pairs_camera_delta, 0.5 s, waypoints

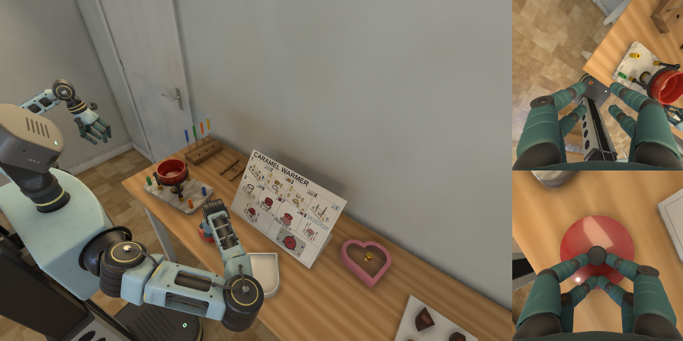R -170 241 963, -15 50 85, 93 -23 30, 18, tips 19 -18 130, 19 17 130, -19 5 130, -19 -6 130. L -666 -138 1023, 20 72 66, 98 -13 -16, 32, tips 19 24 131, 19 -24 131, -19 -24 131, -19 25 131. Base. Camera 874, 4 -73 -68

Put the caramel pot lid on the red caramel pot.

R: position x=-28 y=-92 z=-42 rotation rx=+0.0 ry=+0.7 rz=+0.6 grip=-14 thumb thumb_x=+0 thumb_y=+8 thumb_z=-3 index index_x=+0 index_y=-14 index_z=-6 middle middle_x=+0 middle_y=-13 middle_z=-7 ring ring_x=+0 ring_y=+13 ring_z=-7 | L: position x=+0 y=+0 z=+0 rotation rx=+0.0 ry=+0.0 rz=+0.0 grip=-1 thumb thumb_x=+0 thumb_y=+0 thumb_z=+0 index index_x=+0 index_y=+0 index_z=+0 middle middle_x=+0 middle_y=+0 middle_z=+0 ring ring_x=+0 ring_y=+0 ring_z=+0 | base forward=+0 left=+0 turn_left=+0.0
